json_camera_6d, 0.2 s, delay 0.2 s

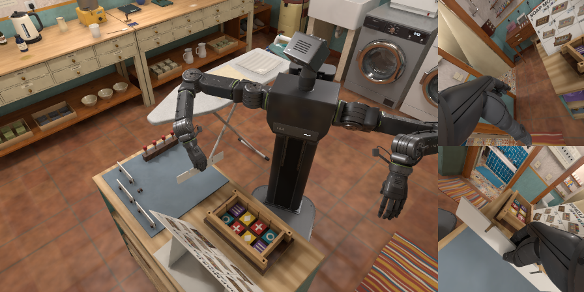R -79 95 1311, 1 71 70, 62 55 -56, 0, tips 12 33 105, 20 46 105, 5 45 105, -9 35 48, -18 35 44. L 535 187 968, 2 72 70, 38 -65 66, 81, tips 13 10 103, 18 -89 104, 3 -90 105, -11 -90 102, -24 -88 86. Base. Camera 1936, -2 -72 -70
{"right": {"position": [-0.079, 0.095, 1.311], "rotation": [0.786, -0.439, 0.434, 0.618, 0.549, -0.563], "gripper": 0.000, "thumb": [0.012, 0.033, 0.105], "index": [0.020, 0.046, 0.105], "middle": [0.005, 0.045, 0.105], "ring": [-0.009, 0.035, 0.048], "little": [-0.018, 0.035, 0.044]}, "left": {"position": [0.535, 0.187, 0.968], "rotation": [-0.926, -0.248, 0.286, 0.378, -0.651, 0.658], "gripper": 0.081, "thumb": [0.013, 0.010, 0.103], "index": [0.018, -0.089, 0.104], "middle": [0.003, -0.090, 0.105], "ring": [-0.011, -0.090, 0.102], "little": [-0.024, -0.088, 0.086]}, "base": [0.000, 0.000, 0.000]}

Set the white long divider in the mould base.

{"right": {"position": [-0.025, 0.138, 1.265], "rotation": [0.945, -0.236, 0.228, 0.328, 0.655, -0.681], "gripper": 0.000, "thumb": [0.013, 0.040, 0.102], "index": [0.019, 0.043, 0.104], "middle": [0.005, 0.042, 0.104], "ring": [-0.009, 0.035, 0.048], "little": [-0.018, 0.034, 0.044]}, "left": {"position": [0.535, 0.187, 0.968], "rotation": [-0.926, -0.248, 0.286, 0.378, -0.651, 0.658], "gripper": 0.081, "thumb": [0.013, 0.010, 0.103], "index": [0.018, -0.089, 0.104], "middle": [0.003, -0.090, 0.105], "ring": [-0.011, -0.090, 0.102], "little": [-0.024, -0.088, 0.086]}, "base": [0.000, 0.000, 0.000]}
